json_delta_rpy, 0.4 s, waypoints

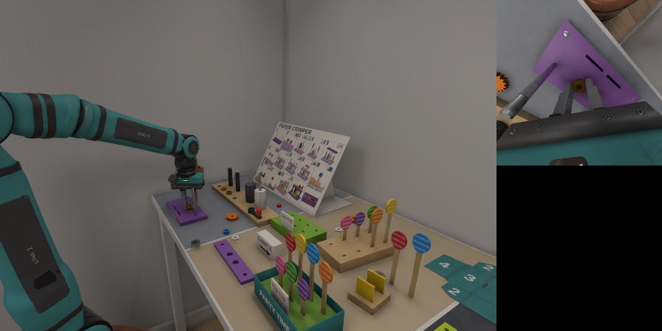R 510 71 831, 0 0 -100, -58 82 0, 25. Base. Camera -48 -721 1281, 71 63 -31, 66 -75 -4

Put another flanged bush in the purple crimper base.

{"arm": {"position": {"x": 0.1, "y": 0.1, "z": -4.0}, "grip": 0.16}}
